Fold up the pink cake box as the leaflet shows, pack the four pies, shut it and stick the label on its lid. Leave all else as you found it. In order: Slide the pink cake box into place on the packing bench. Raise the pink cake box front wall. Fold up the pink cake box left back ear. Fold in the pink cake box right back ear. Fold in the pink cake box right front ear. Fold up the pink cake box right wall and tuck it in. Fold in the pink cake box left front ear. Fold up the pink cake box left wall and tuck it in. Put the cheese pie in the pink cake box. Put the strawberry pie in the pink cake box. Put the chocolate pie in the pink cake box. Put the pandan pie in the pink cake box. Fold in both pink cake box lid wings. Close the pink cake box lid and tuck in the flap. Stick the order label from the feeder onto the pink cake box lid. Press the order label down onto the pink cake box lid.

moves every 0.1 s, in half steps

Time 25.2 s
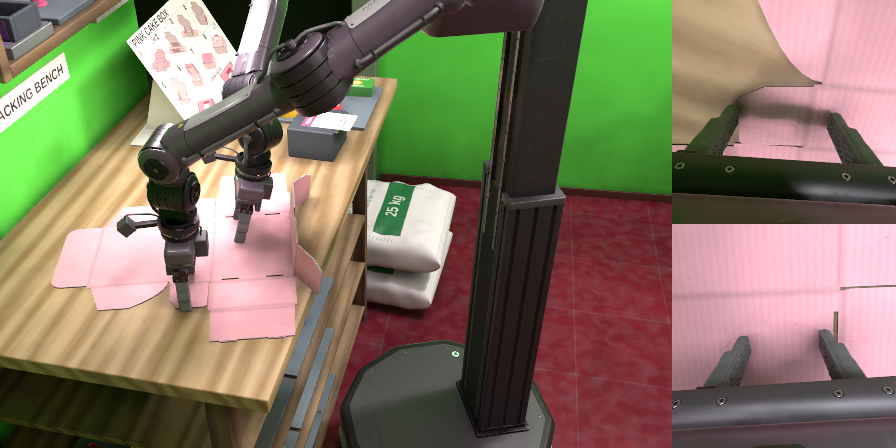C535 R448719560473596497487500599069e473607624 L430718513496600503491496600091e491606492

L501466520
L500462525
L499462529
L499466535
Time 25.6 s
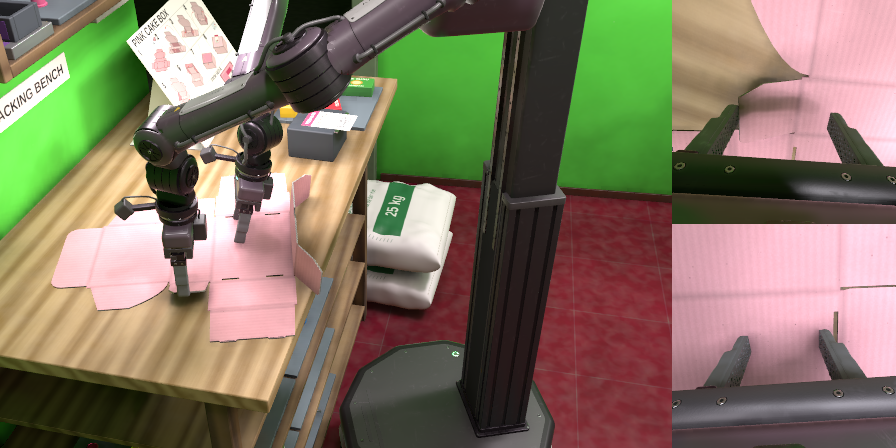C535 R448719560473596497487500599069e473607624 L429710515496600503491496600091e490602487

L499470537
L499476544
L499482546
L498490550
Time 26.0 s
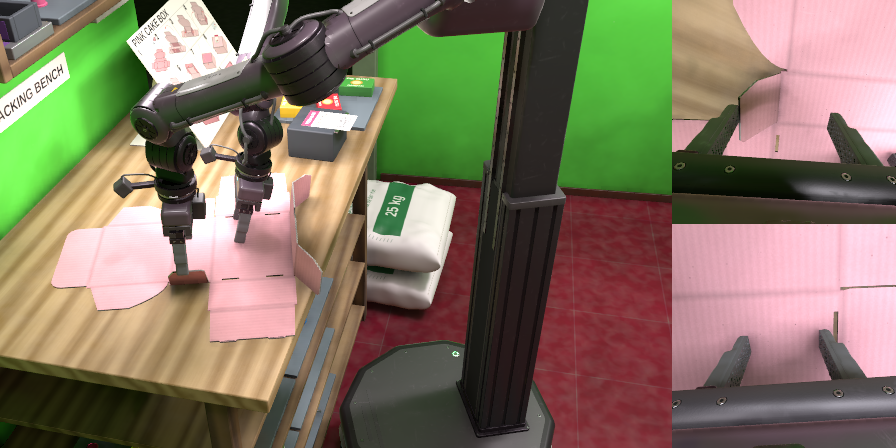C535 R448719560473596497487500599069e473607624 L429704522496600503491497600091e488600488

L498500548504500501479
L498512533505500505500
L497524513506500509460
L495536495506500509500
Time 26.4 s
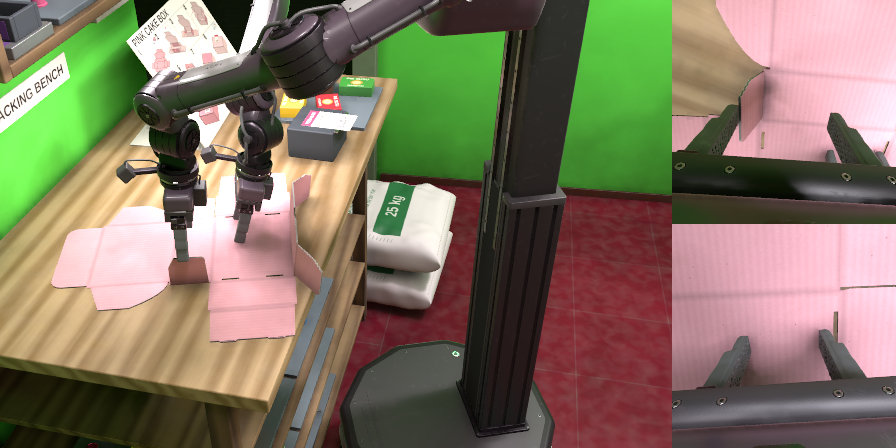C535 R448719560473596496487500599069e474607623 L428702526493600500491499600090e487600490

L494542491506502507460
L493522481501500504460
L497512478499500502460
L500510475498500500464
